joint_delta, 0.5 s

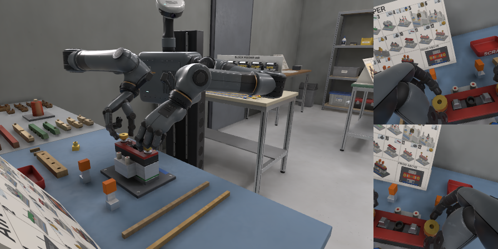R joints 91 30 -72 93 -125 87 -61, 539 126 122, 15 34 -93, 88 -47 -3, 18, tips 17 22 124, 26 70 125, 6 44 75, -13 40 67. L joints 29 81 -23 118 81 -58 45, 576 255 122, -8 -37 -93, -100 7 5, 18, tips 17 -23 124, 26 -70 125, 6 -44 75, -13 -40 67. Torso joints 537. Base. Camera 1068 626 375, -85 -44 -30, -46 89 0

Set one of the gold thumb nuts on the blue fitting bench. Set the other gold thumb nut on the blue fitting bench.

R500499503496506506505493t500504499i500499500m500501500r500500500 L497504503502497500511491t500495500i500505500m500500500r500500501 B500500500
